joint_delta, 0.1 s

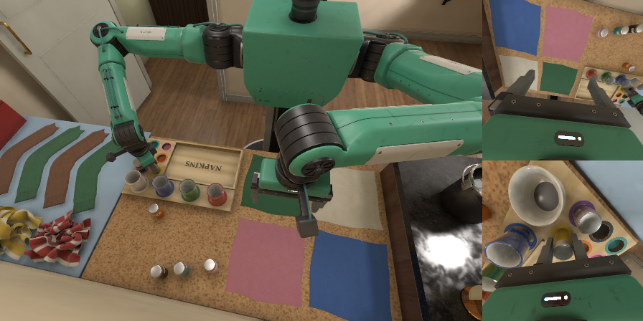R joints 98 93 -117 121 80 -74 71, 387 -489 56, -1 0 -100, -65 -76 0, 36. L joints 112 16 -91 85 -69 97 -110, 578 3 375, 0 0 -100, 0 -100 0, 110. Torso joints 623. Base. Camera 762 -43 817, -51 -12 -85, -18 98 -3

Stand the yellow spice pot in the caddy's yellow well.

R494497496498496509502497 B500500500
